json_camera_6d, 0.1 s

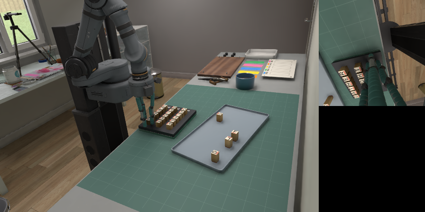R -51 67 1025, 11 89 44, -99 8 9, 24. Base. Camera 546, -11 -89 -44
{"arm": {"position": [-0.051, 0.067, 1.025], "rotation": [-0.045, 0.444, -0.895, -0.992, 0.083, 0.091], "gripper": 0.024}, "base": [0.000, 0.000, 0.000]}

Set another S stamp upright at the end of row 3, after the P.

{"arm": {"position": [-0.051, 0.068, 1.025], "rotation": [-0.045, 0.444, -0.895, -0.992, 0.083, 0.091], "gripper": 0.037}, "base": [0.000, 0.000, 0.000]}
